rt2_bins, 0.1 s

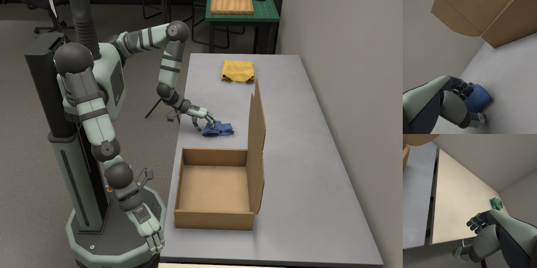R 336 -583 920, 0 1 -100, 69 -72 -1, 50, tips 13 8 104, 17 70 105, 3 71 105, -11 71 102. L 461 51 805, 37 -6 -93, -91 16 -38, 49, tips 13 -9 104, 18 -70 105, 3 -70 105, -11 -70 102. Base. Camera 488 -1108 1702, -3 78 -63, 100 4 0

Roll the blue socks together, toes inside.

0 128 128 128 128 128 128 98 128 128 128 128 128 128 128 128 128 128 128 128 128 128 128 128 128 128 106 128 128 128 128 128 128 128 128 128 128 130 128 128 128 128
